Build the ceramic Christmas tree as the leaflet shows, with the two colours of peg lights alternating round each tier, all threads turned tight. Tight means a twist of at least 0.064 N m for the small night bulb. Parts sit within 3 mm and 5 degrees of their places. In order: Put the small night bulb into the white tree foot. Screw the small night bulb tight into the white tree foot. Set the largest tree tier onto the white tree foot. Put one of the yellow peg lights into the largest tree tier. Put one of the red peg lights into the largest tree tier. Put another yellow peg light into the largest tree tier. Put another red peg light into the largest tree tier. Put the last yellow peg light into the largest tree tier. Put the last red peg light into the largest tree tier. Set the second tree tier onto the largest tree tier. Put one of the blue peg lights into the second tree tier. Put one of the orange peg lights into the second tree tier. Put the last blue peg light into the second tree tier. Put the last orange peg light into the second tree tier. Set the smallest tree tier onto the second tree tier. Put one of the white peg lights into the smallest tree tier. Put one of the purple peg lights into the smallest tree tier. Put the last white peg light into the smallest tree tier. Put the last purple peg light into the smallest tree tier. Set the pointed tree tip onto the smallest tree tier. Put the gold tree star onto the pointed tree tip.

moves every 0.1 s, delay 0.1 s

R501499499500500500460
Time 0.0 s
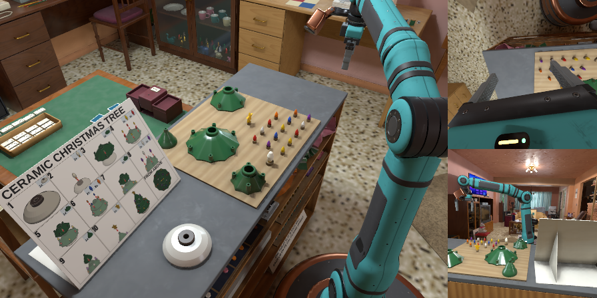C542 R608644517500600500457500410110

R497500495500499500460
R492503490500497500460
R482508480500494500460
R472514471500491500472
R463519462500488500500
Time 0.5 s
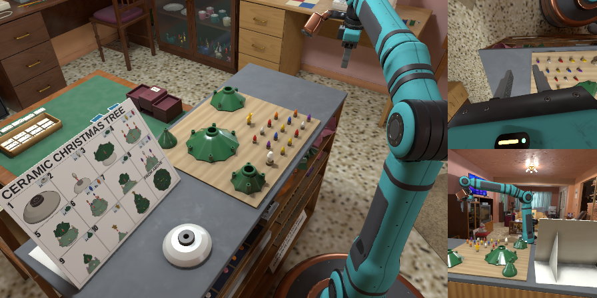C542 R603647512500600500463500407034

R458521457500486501500
R456522454500485501500
R455523454500485501500
R454523454500485501500
R454523454500485501500
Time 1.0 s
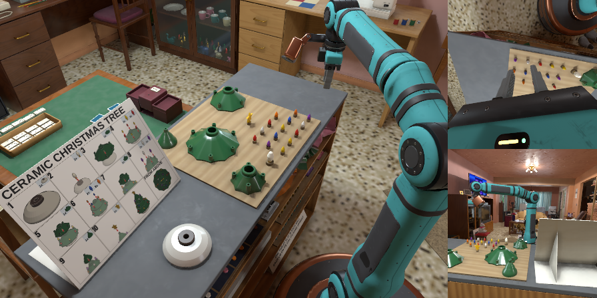C542 R585656495501600500482500402034

R455523454500485501500
R455523454500485501500
R455523454500485501500
R454523454500485501500
R454523454500485501500
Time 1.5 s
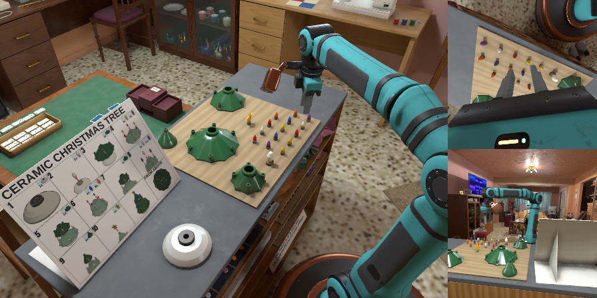C542 R563668474501600500507500400034

R454523454500485501500
R455523454499485501500
R456522456499485501500
R463523462499487501500
R471525471500491501500
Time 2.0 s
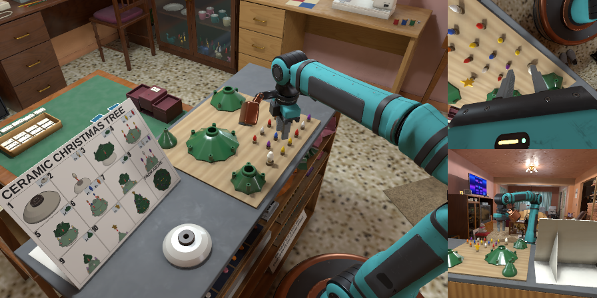C542 R543678456501600500529500404034

R482523482500494501500
R491519491
R497512496
hold
hold
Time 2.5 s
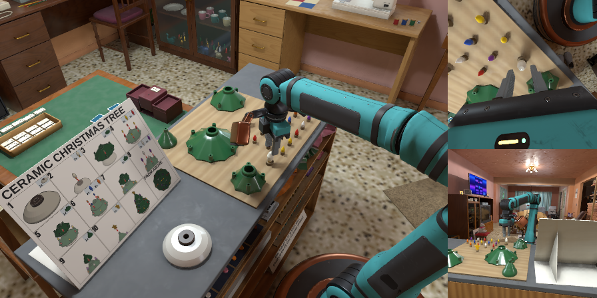C542 R538686451500600500534500406034

R501499500
hold
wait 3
R501498499
hold
hold
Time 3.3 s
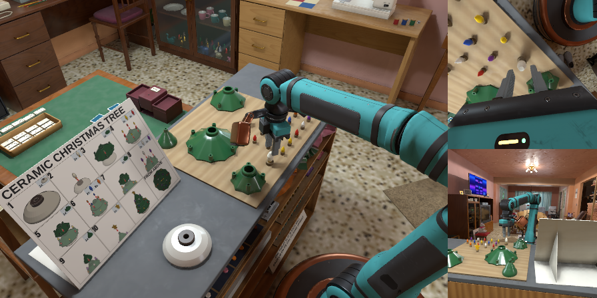C542 R538686451500600500534500406034

hold
R501506500
R500513500
R500520500
R500523499
R501521499
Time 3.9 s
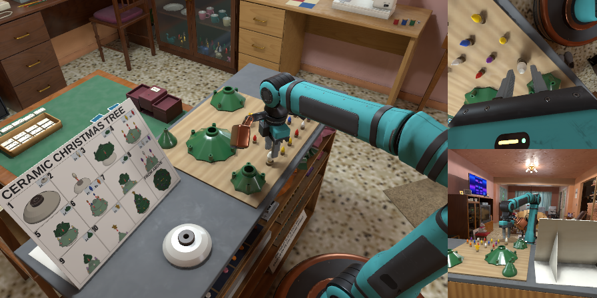C542 R538691451500600500534500406034

R501516499
R501509499
hold
hold
R501499499500500500485
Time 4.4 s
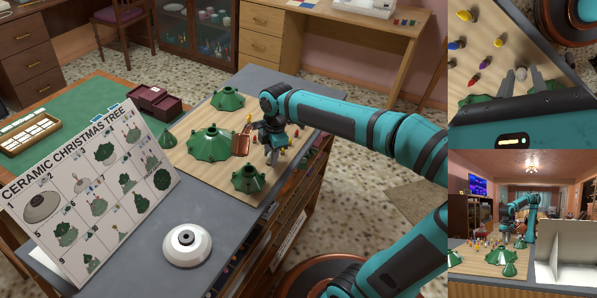C542 R538697451500600500534500406034

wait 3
R501499500500500500497
hold
hold
R500492499
R500483499
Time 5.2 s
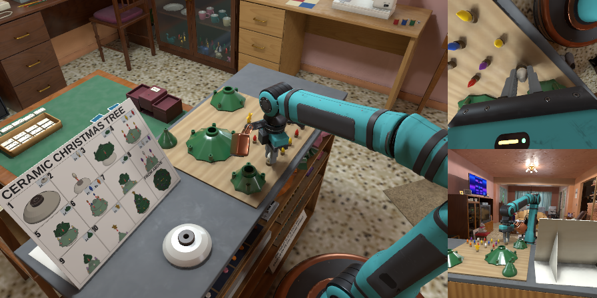C542 R538696451500600500534500406021

R499467497500499501500
R496455494500497501500
R491453487500492500500
R485459480500487500500
R479472473500482500500
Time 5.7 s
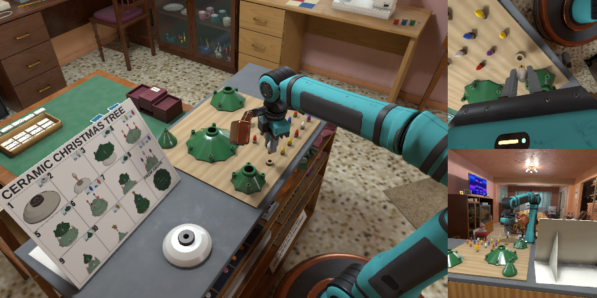C542 R536681449500600500539500408021

R475484468500479500500
R473493466500478500500
R473498465499477500500
R473499465499477500500
R473499465499477500500
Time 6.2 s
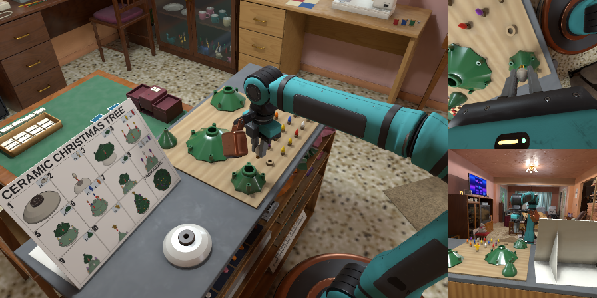C542 R525676435500600501566500425021

R473499465499477500500
R473499465499477500500
R473499466499477501500
R472499466499478501500
R472499465499478501500
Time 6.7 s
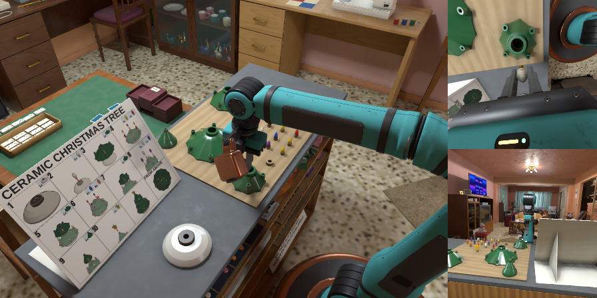C542 R511675419500600500589500455021

R472499465500477500500
R473499465500477500500
R473499465500477500500
R473499465499477501500
R473499466499477501500
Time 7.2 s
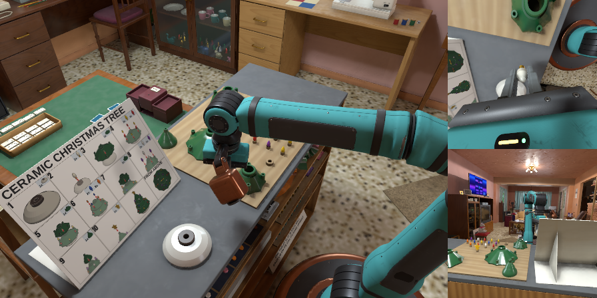C542 R500675406500600501599500484021

R473499466499477500500
R473499465499477500500
R472499465499477500500
R473499465499477500500
R473499466499478500500
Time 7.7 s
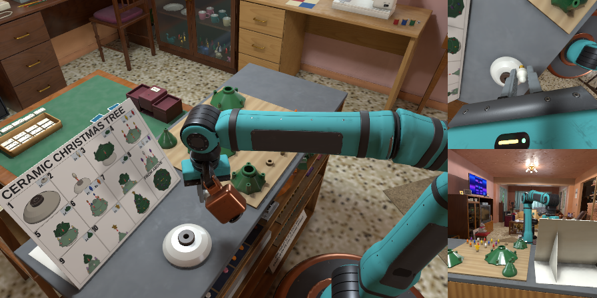C542 R486675390500600500597500523021

R474499467500478500500
R476502470500480501500
R480507473499483501500
R485517481499487500500
R491524487499492500500
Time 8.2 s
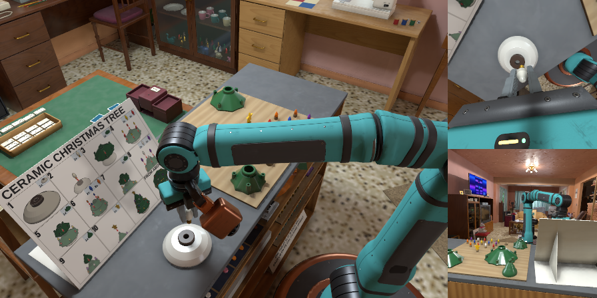C542 R475677378500600500587500549021

R496524493500496500500
R499518497
hold
hold
hold
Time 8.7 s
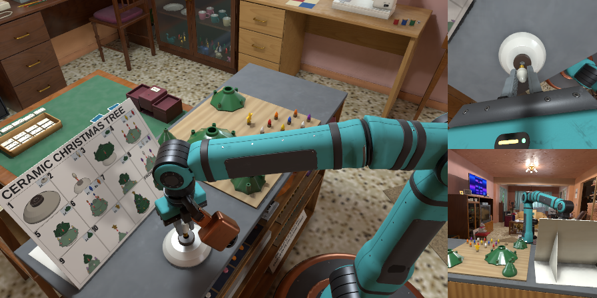C542 R474685376500600500585500552021

R501499500
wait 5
R501504501
R500508502500499501500
R500510502
R501508501
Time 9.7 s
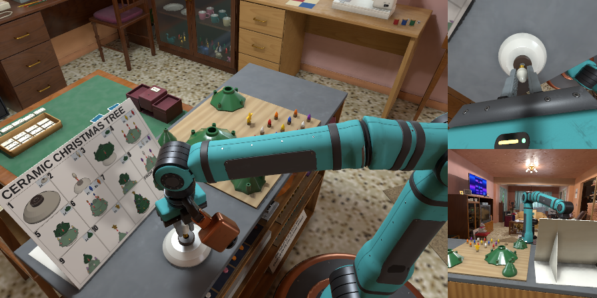C542 R474687377500600500585500553021

R501504500500500500500
R501501500
hold
hold
R501500500500517500500
R501500500500535500500
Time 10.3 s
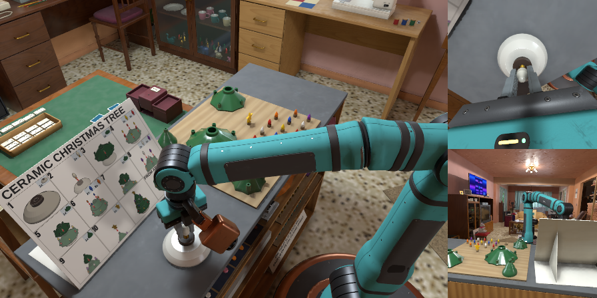C542 R474688377500600500585500552021

R501500500500553500500
R501500500500561500500
R502500500500566500500
R502500500500568501500
R502500500500568501500
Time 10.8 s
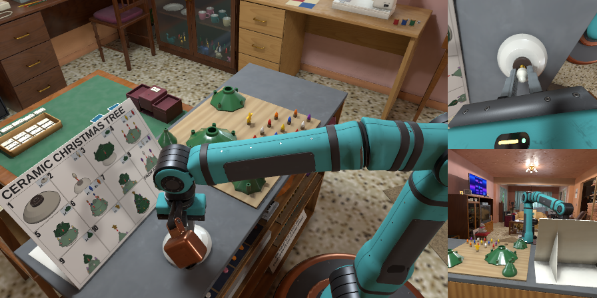C542 R474688377500600500596500473021

R502500500500568501500
R502500500500567500500
R502500500500568500500
R502500500500568501500
R502500500500568501500
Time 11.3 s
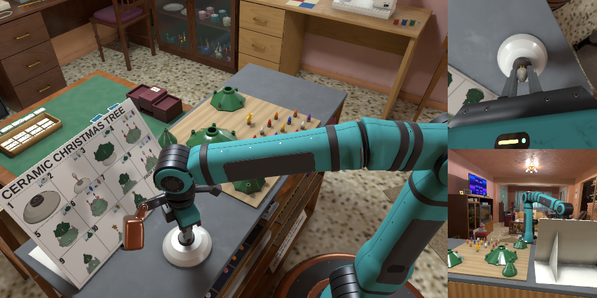C542 R474688377500600500527500404021

R502500499500567500500
R502500499500567500500
R502500499501568500500
R502500499501568500500
R502500499500568500500
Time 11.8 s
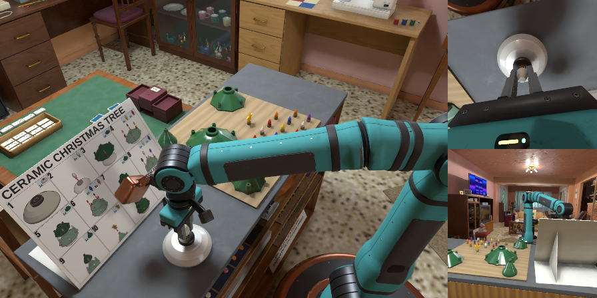C542 R474689377500600500432500427021

R502500499500567500500
R502500499500567499500
R502500499500568499500
R501500499500568499500
R501500499500568499500
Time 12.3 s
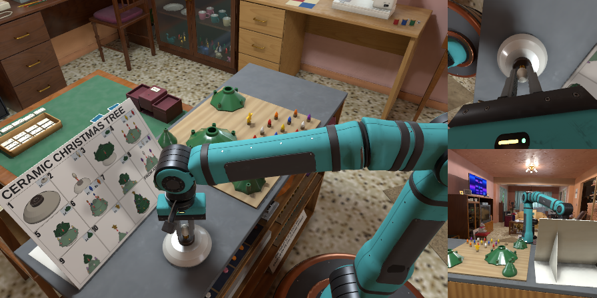C542 R474689377500600500402500520021

R501500499500567499500
R501500499500567499500
R501500499500562500500
R501500499499554500500
R501500499499535500500
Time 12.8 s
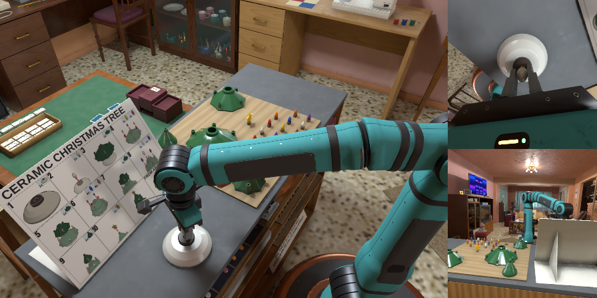C542 R474689377500600501462499593021

R501500499499518499500
hold
hold
hold
R501500499499499500509
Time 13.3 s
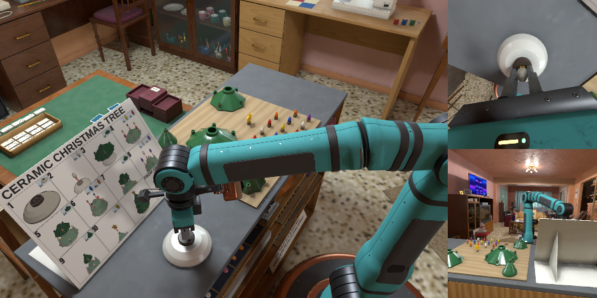C542 R474689377500600500485500599021

hold
hold
R501499500500500500500
R501499500500498500500
R501499500500483500500
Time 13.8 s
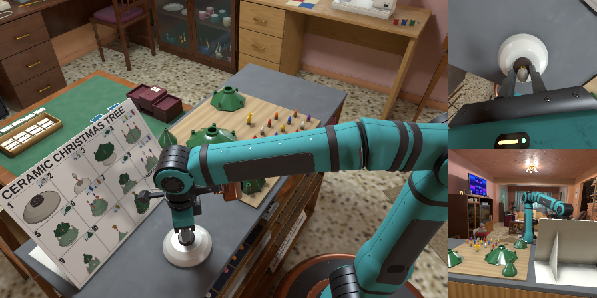C542 R474689376500600500484501599030

R502499500500466500500
R502498500500449500500
R502498500500439501500
R501498500500434501500
R501499500500432501500
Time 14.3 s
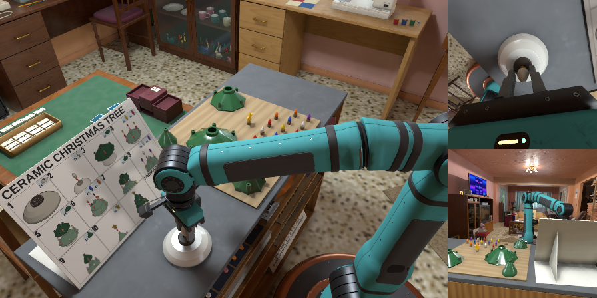C542 R474689377501600499422501563030

R501499500501432500500
R501499500501432500500
R501499500500433501500
R501499501499433501500
R501499501499433501500
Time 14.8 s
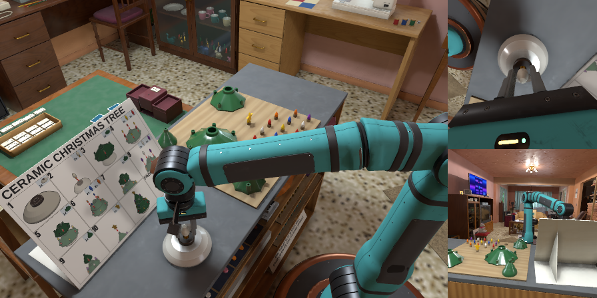C542 R474689377501600500406501466030

R501498500500433501500
R501498500500433501500
R501498500500432500500
R501499500500432500500
R501499500500432500500
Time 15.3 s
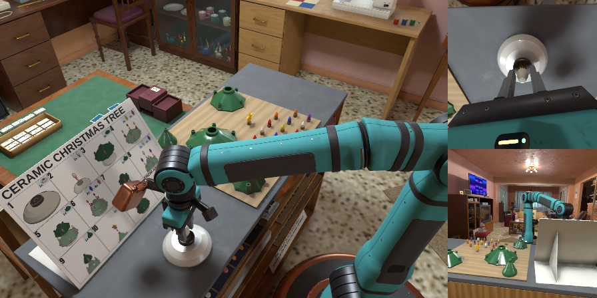C542 R474689377500600501471501404030

R501499500499433500500
R501499500499433500500
R501499500499433500500
R501499500500433500500
R501498500500433500500
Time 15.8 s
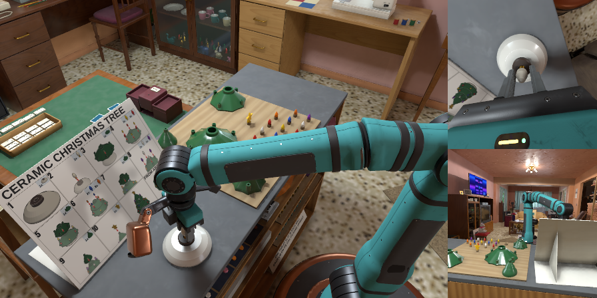C542 R474689377500600500567500426030

R501499500500433500500
R501499500500438500500
R501499500500446500500
R501499500500465499500
R501499500500483499500
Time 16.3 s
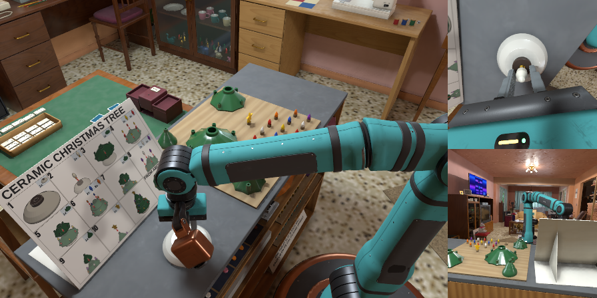C542 R474689377499600500599501514030

hold
hold
hold
R501499500500500500489
hold
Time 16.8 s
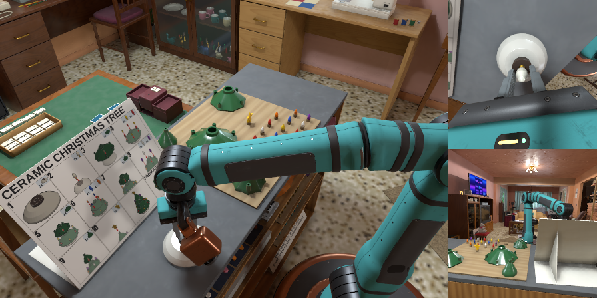C542 R474689377500600500598500518021

R501498500
hold
R501498500500500500497
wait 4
R501498501
hold
hold
R501498501500518500500
R501498501500536501500
R501499501500553501500
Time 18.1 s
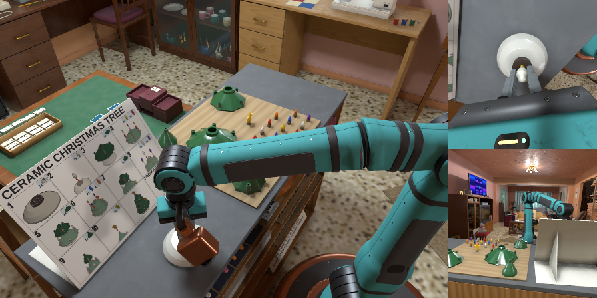C542 R474689377500600500600500501021

R502499501500562501500
R502499500500566500500
R502499500500568500500
R502499500500568500500
R502499500500569501500
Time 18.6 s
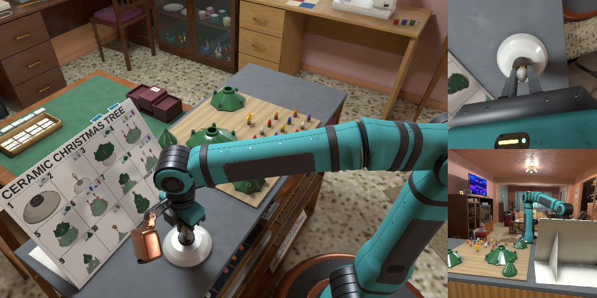C542 R474689377500600500565500424021

R502499500500568501500
R502499500500568500500
R502499500500568500500
R502499500500568500500
R502499500501568500500
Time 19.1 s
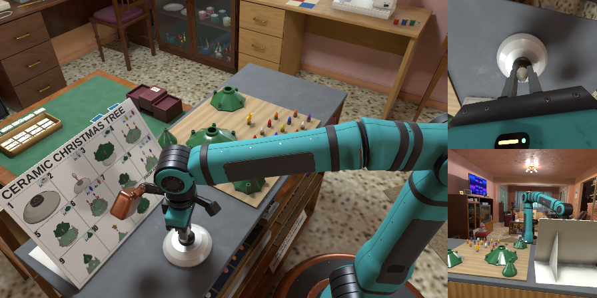C542 R474689377500600500459500409021

R502500500501568500500
R502500499500569500500
R502500499500569500500
R502500499500568499500
R502500499500568499500
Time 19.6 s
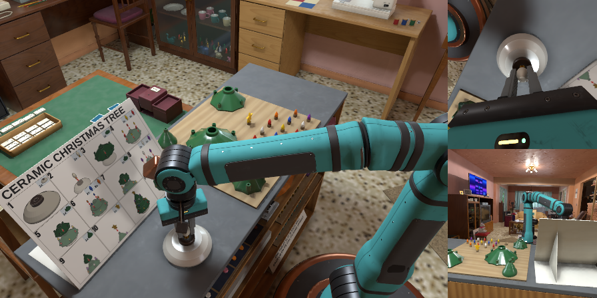C542 R474689377500600500401500488021

R501500499500568499500
R501500499500568499500
R501500499500568499500
R501500499500567499500
R501500499500562500500
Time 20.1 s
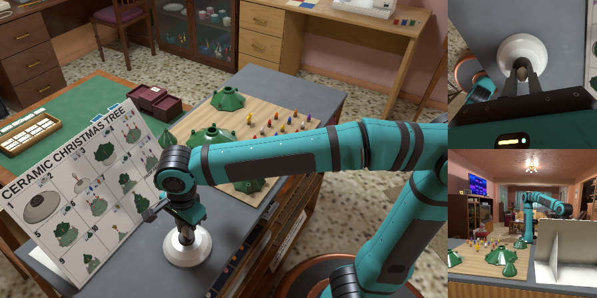C542 R474689377500600500431500572021

R501500499499554500500
R501499499499536500500
hold
hold
hold
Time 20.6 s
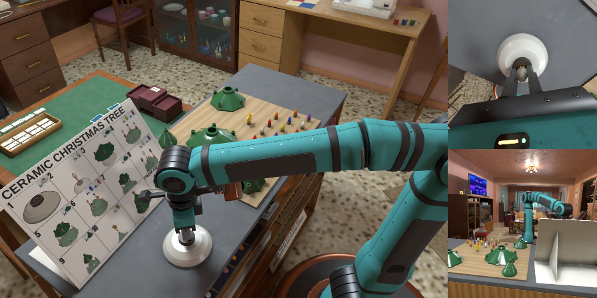C542 R474689377500600500484500599021

hold
R500499500500500500509
hold
hold
hold
R502499500500491500500
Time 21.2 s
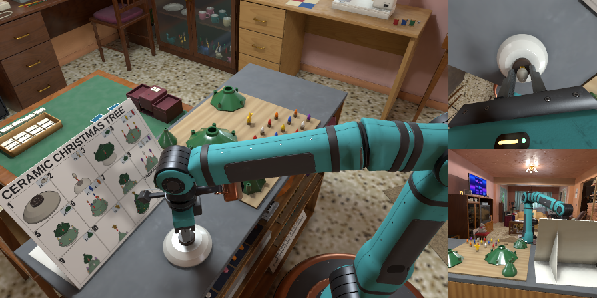C542 R474689377500600500484500599030

R502499500500475500500
R501499500500457500500
R501499500500443500500
R501499500500436500500
R501499500500433500500
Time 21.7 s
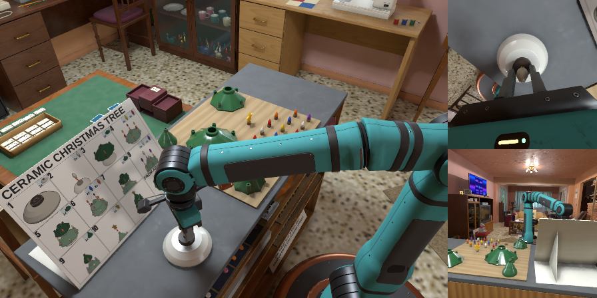C542 R474689377500600500437500577030

R501499500500432500500
R501499500500432500500
R501498500500432501500
R501498500500433501500
R501498500500433501500
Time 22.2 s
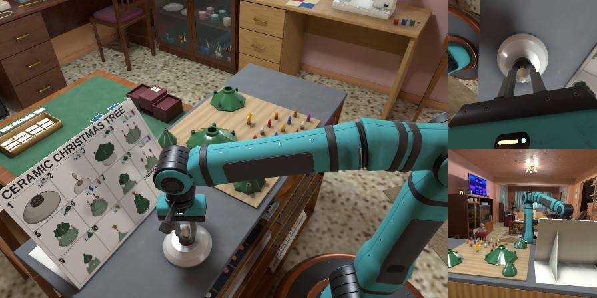C542 R474689377501600500401501485030

R501499500500433501500
R501499500500432500500
R501499500500432500500
R501499500500433500500
R501498500499433501500
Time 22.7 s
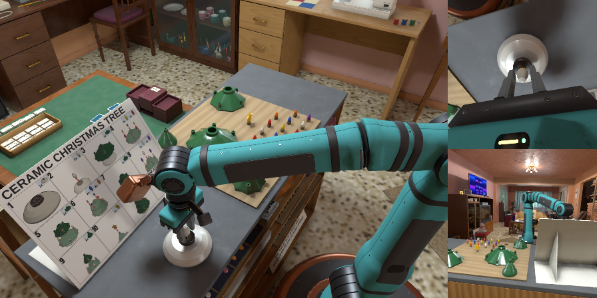C542 R474689377501600501462501408030

R501498500499433500500
R501498500499432500500
R501499500500433500500
R501499500500433500500
R501499500500433500500
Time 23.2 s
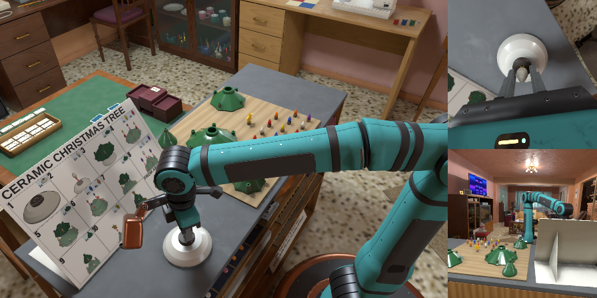C542 R474689377500600501551501414030

R501499500499432500500
R501499500499435499500
R501499500500441499500
R501499500500456500500
R501499500500475500500
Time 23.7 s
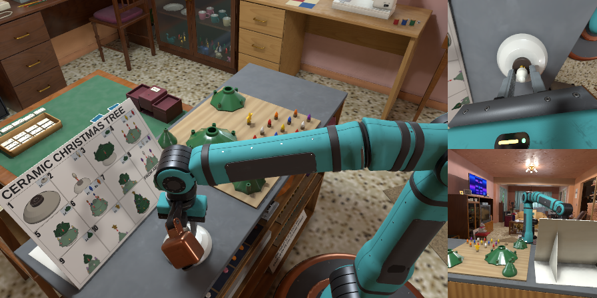C542 R474689377500600500600500503030

R501498500500490500500
hold
hold
R501499500
hold
hold
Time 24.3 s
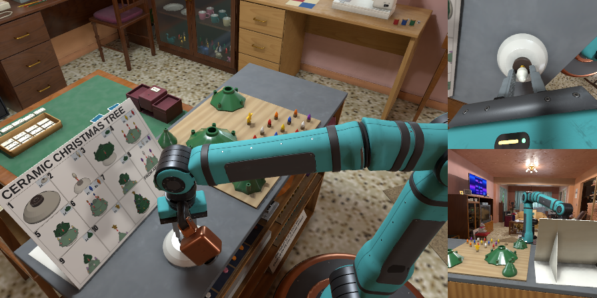C542 R474689377500600500598500518030

R501500500
hold
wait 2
R501499500500500500489
hold
hold
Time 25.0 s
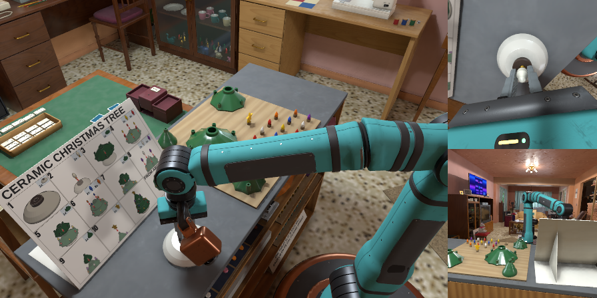C542 R474689377500600500598500518021

hold
R501499500500500500497
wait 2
R501499500500517500500
R501500500500535500500
R501500500500553500500
R501501500500562500500
R501501500500566500500
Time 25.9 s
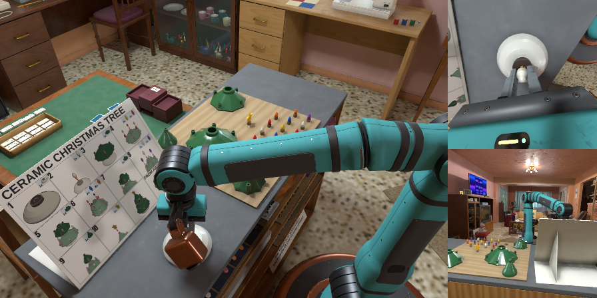C542 R474689377500600500597500475021

R501501500500567500500
R501501500500568500500
R501501500500568501500
R501501500500568501500
R501501500500567501500
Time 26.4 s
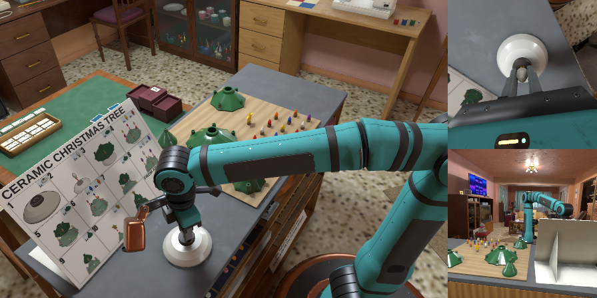C542 R474689377500600500529500404021

R501501500500567500500
R501501500500568500500
R501501499500568500500
R501501499501568500500
R501501499501567500500
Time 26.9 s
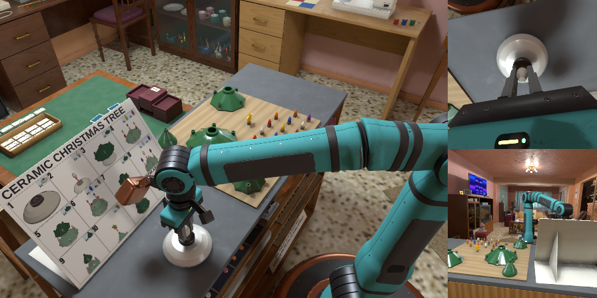C542 R474690377500600500433500426021

R501501499500567500500
R501501499500567500500
R501501499500568500500
R501501499500568499500
R501501499500568499500
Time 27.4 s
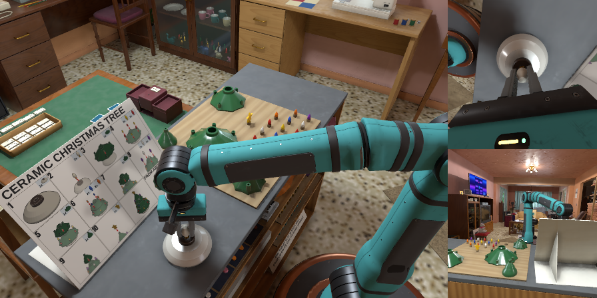C542 R474690377500600500402500519021

R501501499500567499500
R501501499500566500500
R501501499500562500500
R501501499500554500500
R501501499499535499500
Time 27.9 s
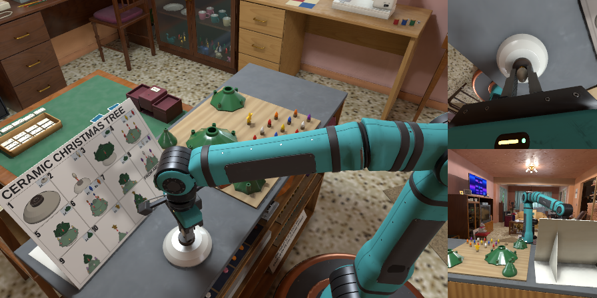C542 R474690377500600500455499589021

R501501499499517499500
hold
hold
hold
R501501499500499500509
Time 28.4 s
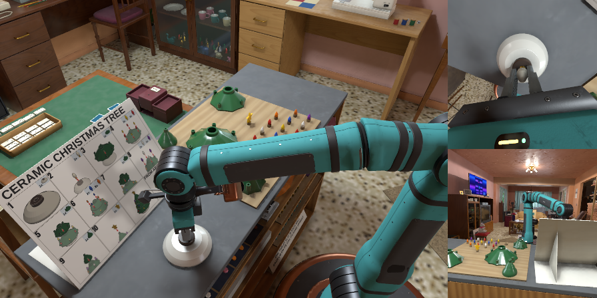C542 R474690377500600500485500599021

hold
R501500500
hold
R501498500500497500500
R501499500500483500500
